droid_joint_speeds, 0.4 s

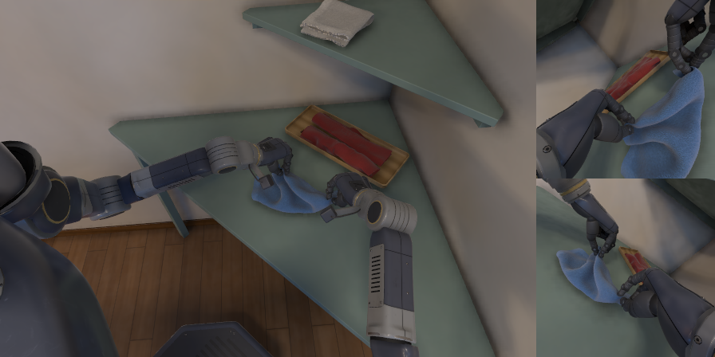R joints 35 48 -67 79 67 -55 -21, 564 -43 70, 3 24 -97, 65 73 21, 0, tips 15 50 122, 25 62 125, 4 40 121, -10 43 56, -22 42 51. L joints 46 36 -77 97 11 -59 34, 565 125 59, 23 -4 -97, -96 14 -24, 0, tips 14 -36 126, 24 -49 125, 7 -53 126, -9 -41 57, -21 -41 52. Torso joints 552. Base. Camera 144 -233 776, 42 42 -81, 66 -75 -5

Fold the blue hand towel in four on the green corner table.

[0.01, 0.10, 0.05, 0.14, 0.00, -0.13, 0.16, 0.99, 0.000, 0.000, 0.000, 0.000, 0.000, 0.000, 0.000, 0.000, 0.000, 0.000, 0.000, 0.000, 0.000, 0.000, 0.000, -0.05, 0.21, 0.12, 0.14, 0.29, -0.25, 0.02, 1.00, 0.000, 0.000, 0.000, 0.000, 0.000, 0.000, 0.000, 0.000, 0.000, -0.001, -0.003, -0.002, -0.001, -0.003, -0.002, 0.000, 0.000, 0.000, 0.000]
